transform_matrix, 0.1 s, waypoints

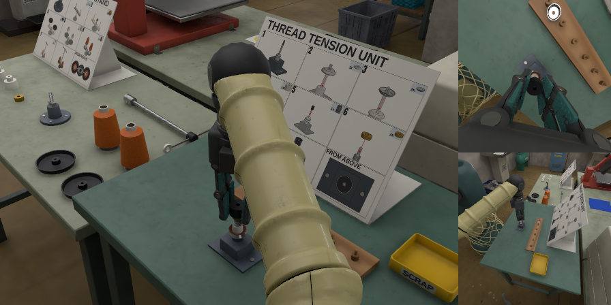R 687 -213 104, 0 0 -100, 52 -85 0, 24. Camera 250 -683 620, 56 63 -54, 75 -67 0
matrix: 0.852 0.524 0.003 0.687 0.524 -0.852 -0.001 -0.213 0.002 0.003 -1.000 0.104; gripper: 0.024

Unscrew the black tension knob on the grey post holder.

matrix: 0.848 0.530 0.006 0.688 0.530 -0.848 0.005 -0.214 0.008 -0.001 -1.000 0.105; gripper: 0.014
